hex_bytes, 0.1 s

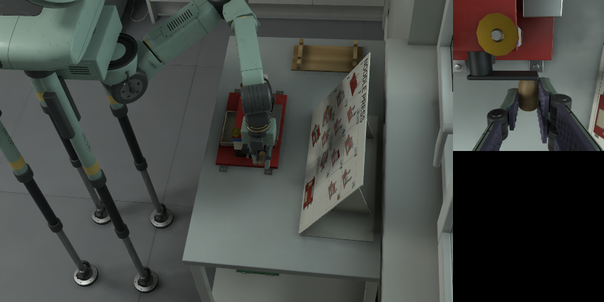R -62 1468 1059, -1 100 0, 99 1 -16, 20. Base. Camera 1560, -9 80 59, 99 11 0

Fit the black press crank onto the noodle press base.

8087F9827800800800D92800800800
